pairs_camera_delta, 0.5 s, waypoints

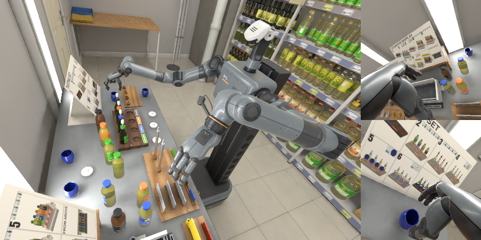R -476 -228 1247, -17 75 64, -98 -5 -19, 64, tips 16 6 124, 27 87 124, 6 87 125, -13 40 66. L 20 131 534, -17 75 64, 67 -38 63, 96, tips 17 13 122, 29 -106 123, 6 -107 125, -18 -107 121. Base. Camera 815, 17 -75 -64

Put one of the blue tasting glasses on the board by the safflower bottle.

R: position x=-11 y=+43 z=+38 rotation rx=-0.1 ry=-0.4 rz=+0.7 grip=-1 thumb thumb_x=+0 thumb_y=+0 thumb_z=+0 index index_x=+0 index_y=+0 index_z=+0 middle middle_x=+0 middle_y=+0 middle_z=+0 ring ring_x=+0 ring_y=+0 ring_z=+0 | L: position x=+0 y=+0 z=+0 | base forward=+0 left=+0 turn_left=+0.0
